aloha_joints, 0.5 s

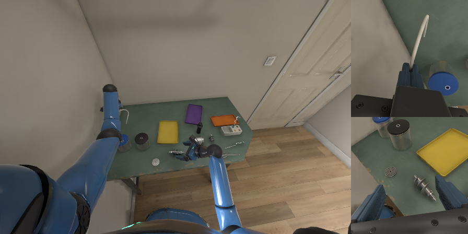R joints -12 -2 116 41 -82 130, 465 14 169, 29 72 -63, 93 -38 0, 94. L joints 23 53 54 -12 -97 -49, 671 519 229, 8 25 -97, -39 -88 -26, 4. Torso joints 717. Base. Camera 108 12 843, 68 8 -73, 11 -99 0
[0.404, 0.918, 0.942, -0.205, -1.685, -0.862, 0.05, -0.206, -0.042, 2.022, 0.712, -1.423, 2.267, 1.00, 0.717, 0.000, 0.000, 0.000]

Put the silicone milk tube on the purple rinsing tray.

[0.400, 0.920, 0.939, -0.208, -1.685, -0.859, 0.00, -0.201, -0.041, 2.018, 0.717, -1.424, 2.262, 1.00, 0.717, 0.057, -0.057, -0.096]
